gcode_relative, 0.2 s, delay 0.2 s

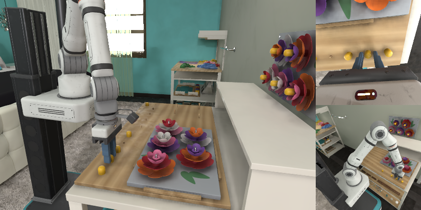R 407 -317 794, 0 0 -100, -4 -100 0, 29. Base. Camera 647 -823 1148, -16 94 -32, 99 17 1

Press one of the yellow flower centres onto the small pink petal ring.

G91 G1 X-0.3 Y0.1 Z0.2 A0.0 B0.2 C0.0 S8.9
